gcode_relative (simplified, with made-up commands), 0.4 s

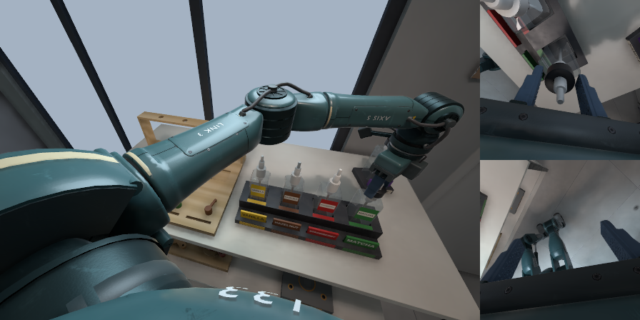R 339 -351 1151, 0 0 -100, -34 -94 0, 110. L 561 -17 973, 0 0 -100, 94 -34 0, 48. Base. Head 39 40. Camera 95 54 1337, 59 48 -65, 64 -77 0

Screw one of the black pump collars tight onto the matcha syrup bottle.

T2 G91 G1 X0.0 Y0.0 Z0.0 A0.0 B0.1 C4.9 S36.7
